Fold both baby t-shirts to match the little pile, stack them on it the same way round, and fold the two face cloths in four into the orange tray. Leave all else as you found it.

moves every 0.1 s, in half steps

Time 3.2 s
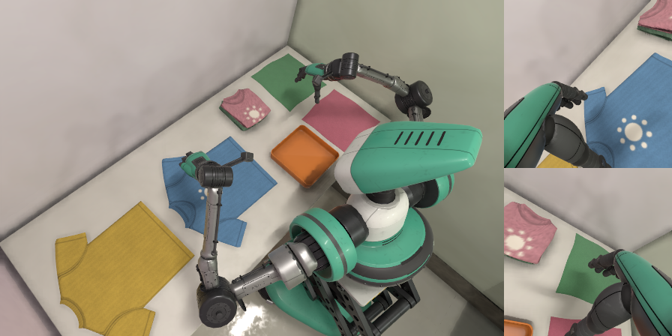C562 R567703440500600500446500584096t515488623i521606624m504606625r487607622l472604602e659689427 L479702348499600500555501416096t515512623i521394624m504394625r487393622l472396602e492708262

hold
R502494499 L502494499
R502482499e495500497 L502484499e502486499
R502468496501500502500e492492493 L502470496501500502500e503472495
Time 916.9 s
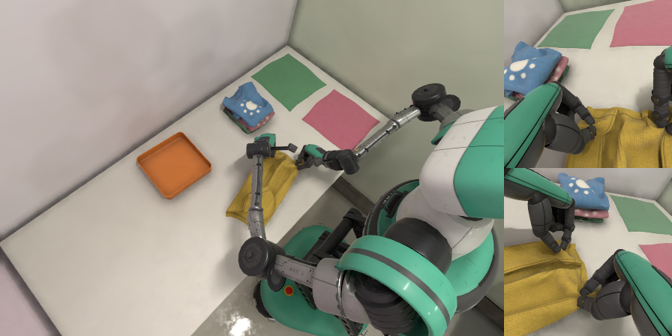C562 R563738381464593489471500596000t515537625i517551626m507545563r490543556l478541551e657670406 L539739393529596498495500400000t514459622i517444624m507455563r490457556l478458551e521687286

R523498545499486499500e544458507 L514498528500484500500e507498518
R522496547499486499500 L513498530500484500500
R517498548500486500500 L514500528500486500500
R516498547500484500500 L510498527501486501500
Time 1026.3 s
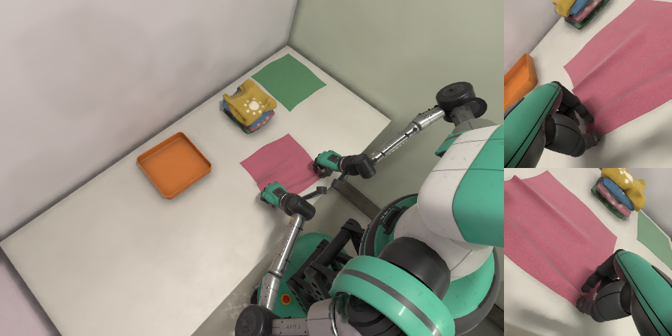C562 R583743374499600500434500575001t515535625i516558627m506544574r491540565l478540559e666659396 L538743346499600500553501415003t515467625i516440626m506457574r490460566l478461559e519695246

R501506499t500508499i500497499 Lt500494500i501506500
Rt500510497i501489497 Lt500494500i501506500
Rt502522492i504477491m500500497r499501498l501500498 Lt500494499i501507499
Rt504532485i507467484r500500497 Lt500492499i501508498
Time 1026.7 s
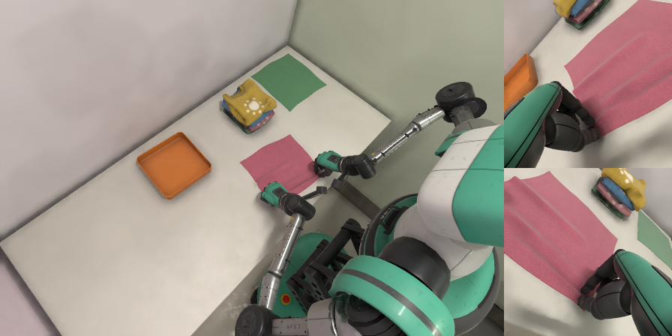C562 R583743374500600500434500575000t515539625i516553626m506544574r490540565l479540559e666659396 L538743347499600501553501415000t515463625i516444626m506457574r490460566l478461559e519695246

Rt504532484i506469483m500500497l501500497 Lt500491499i501507498
R501506501m500500497r500500497 L499506499
Rm500500497r500500497l500500498 Lt500493499i500499500
Rm500500497l500500498 Lt501492497i501505498
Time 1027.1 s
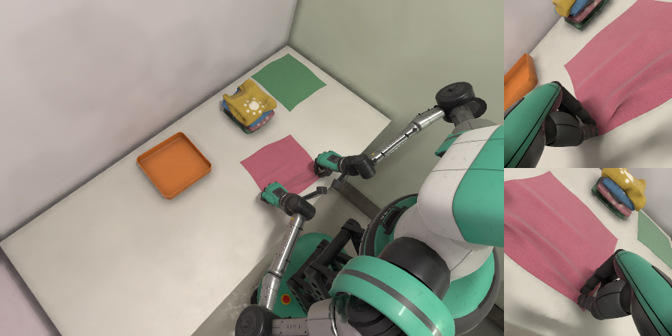C562 R583743374500600500434500575000t515539624i517553626m506544570r490540561l479540556e666659396 L539743346499600500553501415000t515459626i517448625m506457574r490460566l478461559e519695246

Rm500500497r500500497l500500498 Lt502480492i503517493m500500497r500500498l501500498
Rm500500497l500501498 Lt503471485i505528486r500500497
R501508501m500500497r500501497l500501498 Lt504469484i506530484m500500497l501500497
Rm500500497l500501498 Lm500500497r500500497
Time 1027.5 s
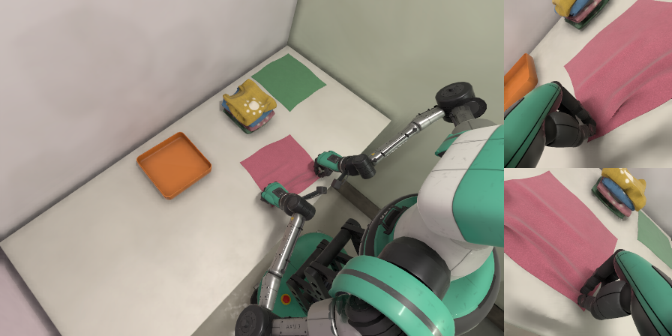C562 R583743374500600500434500575000t515539624i517553626m506544566r490540558l479540553e666659396 L538743346499600500553501415000t512456624i517449625m506457571r490460563l479461557e519695246

R501506501l500501498 Lm500500497r500500497l500500498
Rm500501498r499501499 Lm500500497l500500498
Rl500501499 Lm500500497r500500497l500500498
Rr499501499 Lm500500497l500499498
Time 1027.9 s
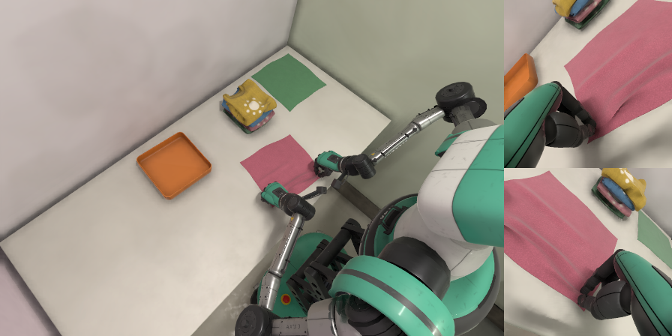C562 R583743374500600500434500575000t515539624i517553626m506545563r490541557l478542551e666659396 L538743346499600500553501415000t511455624i517449625m506457567r490460560l479460554e519695246

Rr500502499 L501508499m500500497r500499497l500499498
Lm500500497l500499498
Lr500499498l500499498
Lm500499498r500499498
L499506499l500499499
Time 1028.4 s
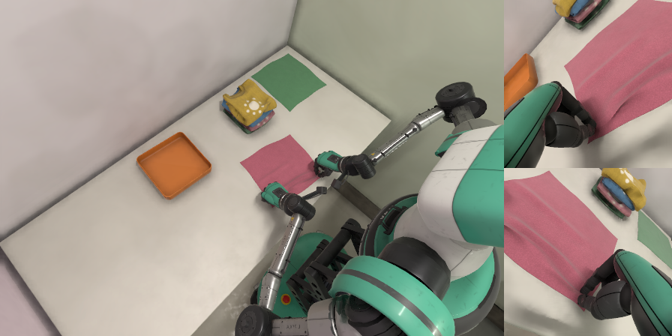C562 R583743374500600500434500575000t515539624i517553626m506545563r490543556l478542551e666659396 L538743346499600501553501415000t511455624i517449625m506456563r490459557l478459551e519695246

Lm500499499r500499499
Lm500499499r499498499
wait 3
R501502501 L500504500
R501498501 L500500500
R500494503 L499496501499500499500
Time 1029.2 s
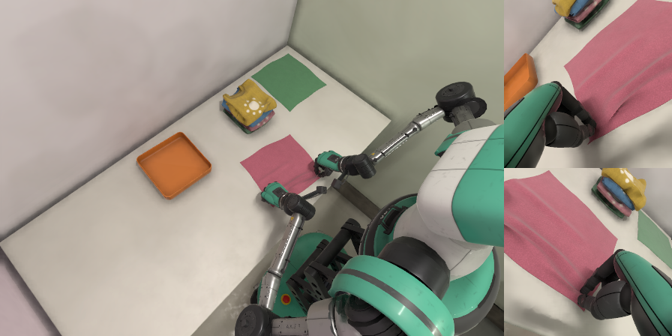C562 R583743374500600500434500575000t515539624i517553626m506545563r490543556l478542551e666659396 L538743346499600500553500415000t511455624i517449625m506455562r490457556l478458551e519695246

R499488504 L497490503
R499484504 L497484503
R499482504 L499482504
R499482504 L499482504
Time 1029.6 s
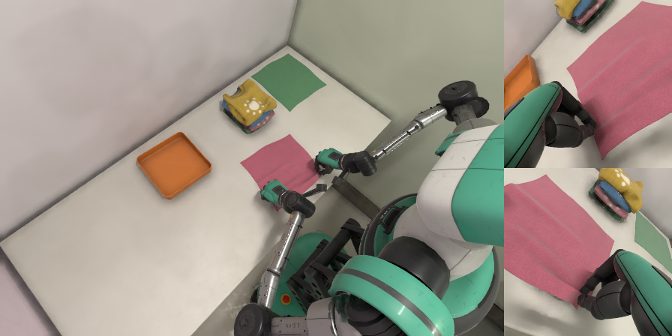C562 R582740375500600500434500575000t515539624i517553626m506545563r490543556l478542551e667657396 L538740347500600500553500415000t511455624i517449625m506455562r490457556l478458551e519695247

R499484504 L499484504
R497488503 L500488503
R499490501 L500490503
Lt508472486i506527485
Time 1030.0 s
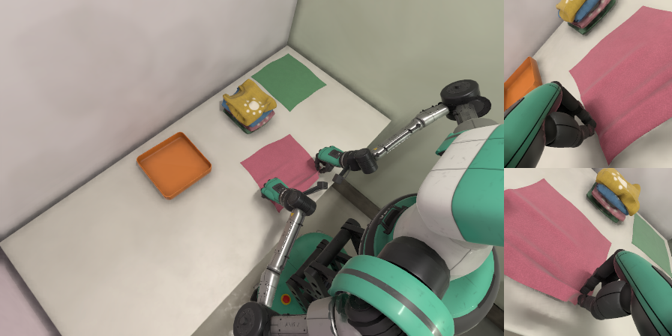C562 R582738376500600500434500575000t515539624i517553626m506545563r490543556l478542551e668656396 L538738348500600500553500415000t511455624i517449625m506455562r490457556l478458551e518695248

hold
Lm500500501
Lt506479490i504521490m500499498r500499498l500499498
Lt505488495i503512495
Lt504496498i502504499r500499498
Lt503498499i501501500m500501500r500499500l500501500
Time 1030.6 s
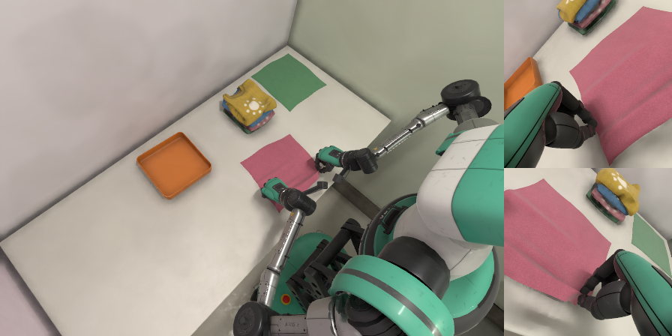C562 R582738376500600500434500575000t515539624i517553626m506545563r490543556l478542551e668656396 L538738348500600500553500415000t513457624i519449626m506454561r490456554l478457549e518695248

Lt502502499i499498500m500501503r500501501l501501502
Lt501512500i499490501m500501505r500503504l501503506
Lt501519500i499484501m500501507r500503510l501503508
Lt500518500i497482500m500501510r500502509l501502505
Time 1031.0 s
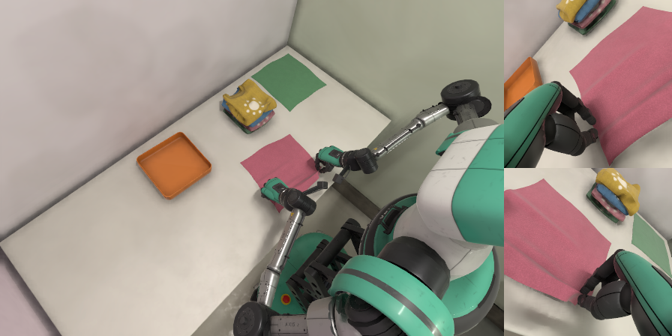C562 R582738376500600500434500575000t515539624i517553626m506545563r490543556l478542551e668656396 L538738348500600500553500415004t514467624i518440627m506455565r490459559l478460554e518695248

Lt500511500m500501508
Li498495499m500500506r500501503l501500502
Lt501501500m500500502r500500502l500500502
Lm500500501
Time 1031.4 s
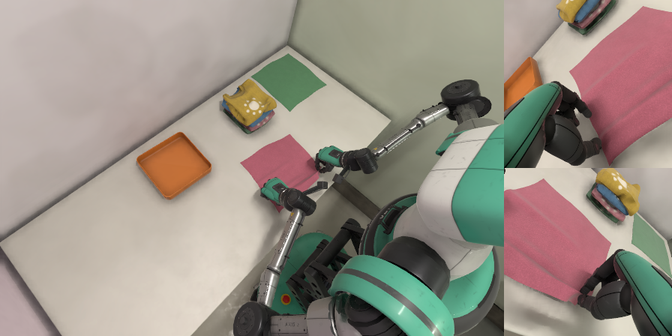C562 R582738376500600500434500575000t515539624i517553626m506545563r490543556l478542551e668656396 L538738348500600500553500415020t514478624i516429626m506456574r490460566l479461558e518695248

Ll500500502
Lt500499501i499500500
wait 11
L507502493497498497500
L514504488496496496500
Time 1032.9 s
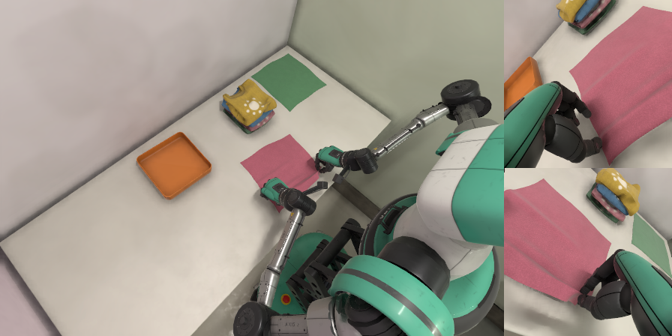C562 R582738376500600500434500575000t515539624i517553626m506545563r490543556l478542551e668656396 L538738347501600499554499416019t515477625i515429626m506456574r490460566l478461560e518695248

L517506488496494496500
L514508491496496499500
L510512493496496499500
L504514496
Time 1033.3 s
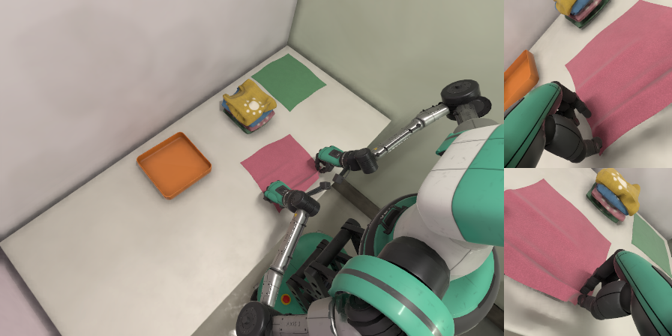C562 R582738376500600500434500575000t515539624i517553626m506545563r490543556l478542551e668656396 L541740345503600496556495418019t515477625i515429626m506456574r490460566l478461560e520696248

L501516499499498499500
L500518500
hold
L500504500
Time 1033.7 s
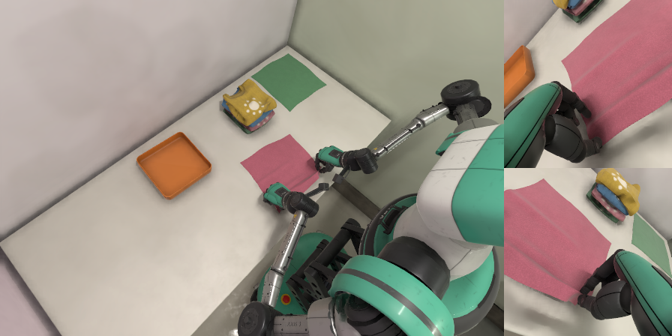C562 R582738376500600500434500575000t515539624i517553626m506545563r490543556l478542551e668656396 L541743345503600496557495418019t515477625i515429626m506456574r490460566l478461560e521697248

Li500501500
hold
Li500502500
L501502499i500502499
L501504499
hold
L500504500i500501500
hold
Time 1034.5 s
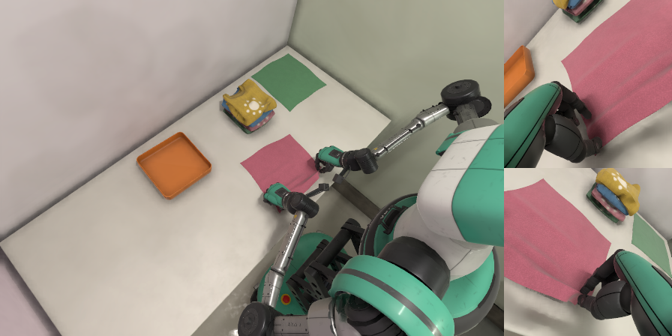C562 R582738376500600500434500575000t515539624i517553626m506545563r490543556l478542551e668656396 L541743345503600496557495418018t515477625i515431625m506456574r490460566l478461560e521697247

L500506500
hold
Li500499501
L501504499
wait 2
L501506499t500496499i500502500
Lt500494500i500505500
hold
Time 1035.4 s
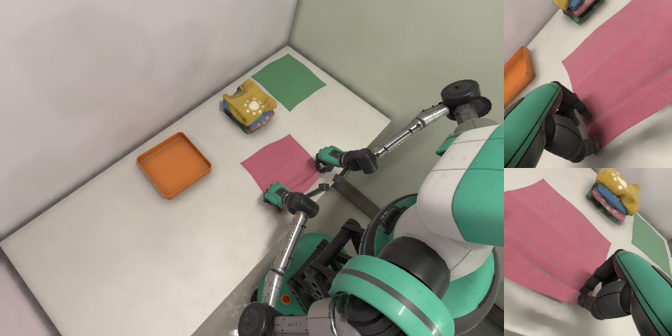C562 R582738376500600500434500575000t515539624i517553626m506545563r490543556l478542551e668656396 L541743345503600496557495418014t515474624i515433625m506456574r490460566l478461560e521697247

Lt500496500i500505500
Lt500495500i500505500
Lt500495500i500505500
Lt500495500i500505500
